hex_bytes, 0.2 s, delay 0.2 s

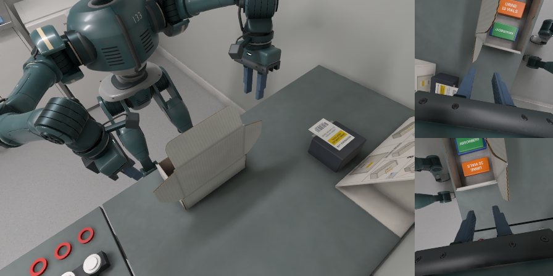R -228 458 301, 18 97 15, 60 1 -80, 33. L 75 425 501, -6 98 -18, -60 11 79, 33. Base. Camera 701, -9 77 63, 99 11 0

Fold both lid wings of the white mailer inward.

85588A85B8097DA801B2E84C79C86E7B981380CB34800800800
